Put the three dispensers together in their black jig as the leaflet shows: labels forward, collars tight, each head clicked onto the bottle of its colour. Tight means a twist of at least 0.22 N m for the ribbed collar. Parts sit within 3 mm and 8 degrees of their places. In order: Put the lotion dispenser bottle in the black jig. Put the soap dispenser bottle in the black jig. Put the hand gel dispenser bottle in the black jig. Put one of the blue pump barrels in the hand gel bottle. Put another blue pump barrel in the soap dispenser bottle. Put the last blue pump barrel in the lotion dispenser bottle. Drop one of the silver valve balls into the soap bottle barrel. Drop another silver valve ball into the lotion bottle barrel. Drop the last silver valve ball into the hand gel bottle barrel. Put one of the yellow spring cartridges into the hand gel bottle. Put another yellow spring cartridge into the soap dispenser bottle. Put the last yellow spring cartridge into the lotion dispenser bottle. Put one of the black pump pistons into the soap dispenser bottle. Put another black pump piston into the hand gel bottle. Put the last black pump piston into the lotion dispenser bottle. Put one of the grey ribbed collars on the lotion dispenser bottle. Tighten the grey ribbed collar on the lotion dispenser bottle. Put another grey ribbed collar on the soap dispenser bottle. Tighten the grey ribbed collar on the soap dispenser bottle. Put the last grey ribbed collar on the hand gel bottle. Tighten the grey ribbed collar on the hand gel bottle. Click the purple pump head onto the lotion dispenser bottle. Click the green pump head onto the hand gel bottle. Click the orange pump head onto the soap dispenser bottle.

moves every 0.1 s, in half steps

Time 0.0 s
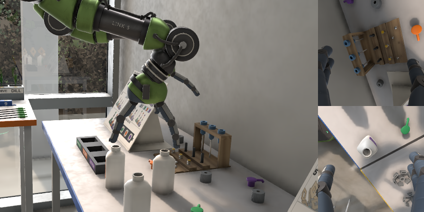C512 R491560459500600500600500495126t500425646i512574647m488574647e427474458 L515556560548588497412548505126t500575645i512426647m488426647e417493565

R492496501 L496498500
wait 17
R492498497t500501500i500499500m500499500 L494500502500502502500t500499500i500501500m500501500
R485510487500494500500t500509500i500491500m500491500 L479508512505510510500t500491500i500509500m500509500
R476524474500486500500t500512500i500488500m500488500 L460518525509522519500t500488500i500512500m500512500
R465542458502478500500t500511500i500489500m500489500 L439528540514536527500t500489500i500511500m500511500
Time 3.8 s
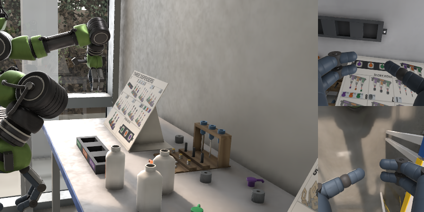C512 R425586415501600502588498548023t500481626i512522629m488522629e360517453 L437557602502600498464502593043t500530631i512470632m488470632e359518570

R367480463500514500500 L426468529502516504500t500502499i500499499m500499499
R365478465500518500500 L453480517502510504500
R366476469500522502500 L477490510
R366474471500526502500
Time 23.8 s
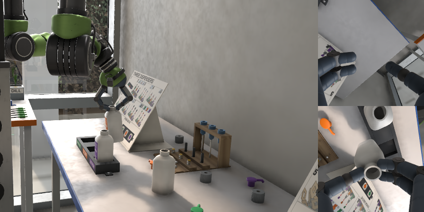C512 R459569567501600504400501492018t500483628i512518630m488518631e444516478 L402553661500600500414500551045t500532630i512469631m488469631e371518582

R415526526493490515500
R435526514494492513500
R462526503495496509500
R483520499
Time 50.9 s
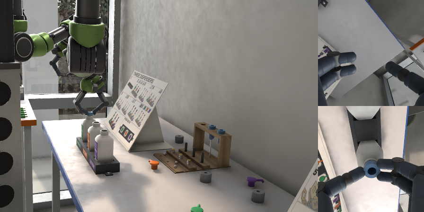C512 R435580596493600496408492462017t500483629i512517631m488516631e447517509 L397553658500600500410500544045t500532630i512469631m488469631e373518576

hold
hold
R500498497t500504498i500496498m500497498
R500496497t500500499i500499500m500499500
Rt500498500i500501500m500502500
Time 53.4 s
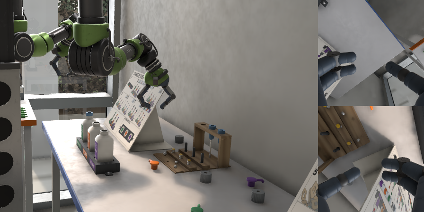C512 R497569586499600500400499497033t500474630i512525631m488524631e452518504 L397553657500600500410500544045t500532630i512469631m488469631e373518576

R637510480500524497500
R637512480500522500500
R638514481500522500500
R635518481500520500500
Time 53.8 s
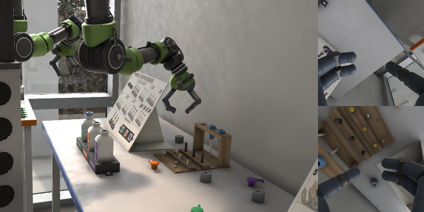C512 R524572582499600500401499512033t500474630i512525631m488524631e458517511 L397553658500600500410500544045t500532630i512469631m488469631e373518576

R631520483500520500500
R618522485501518501500
R607522485503516503500
R587524488502514504500
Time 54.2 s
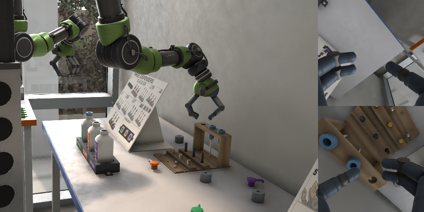C512 R544576580497600500402497522033t500474630i512525631m488524631e469514519 L397553658500600500410500544045t500532630i512469631m488469631e373518576

R568524489502510504500
R541516494
hold
hold
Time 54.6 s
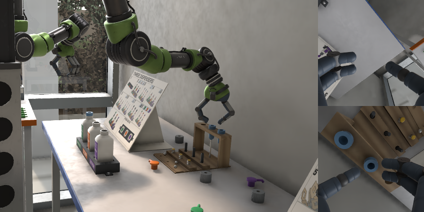C512 R551579579495600501403495525033t500474630i512525631m488524631e475511523 L397553657500600500410500544045t500532630i512469631m488469631e373518576

R500498497
hold
R499500499500502500500
hold
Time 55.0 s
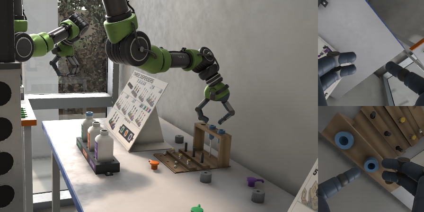C512 R551579579495600501403495526033t500474630i512525631m488524631e475511523 L397553657500600500410500544045t500532630i512469631m488469631e373518576

hold
R499498499
R499500499
R499504499
R499512501501500499500
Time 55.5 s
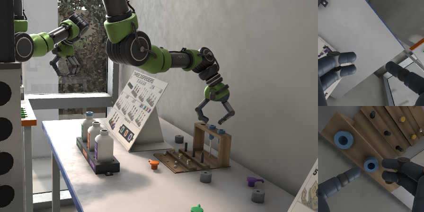C512 R551579579495600501404495526033t500474630i512525631m488524631e475511523 L397553657500600500410500544045t500532630i512469631m488469631e373518576

R499518501
R500518500
R499516499
R499514499t500505500i500495500m500495500
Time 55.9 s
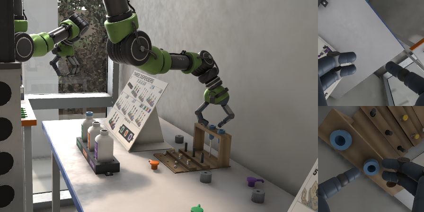C512 R551582579496600501404495526033t500474630i512525631m488524631e475511523 L397553657500600500410500544045t500532630i512469631m488469631e373518576

hold
R499504499t500505500i500495500m500495500
Rt500505500i500495500m500495500
Rt500505500i500495500m500495500
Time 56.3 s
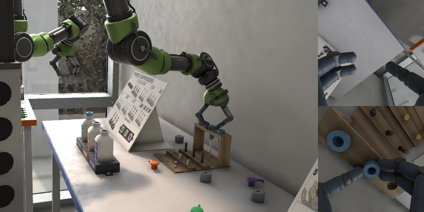C512 R551584579496600501404495526022t500480630i512519631m488519631e476511523 L397553657500600500410500544045t500532630i512469631m488469631e373518576

Rt500505500i500495500m500495500
Rt500499500i500500499m500498500
Rt500503498i500497498m500498499
Rt500507496i500495497m500496497
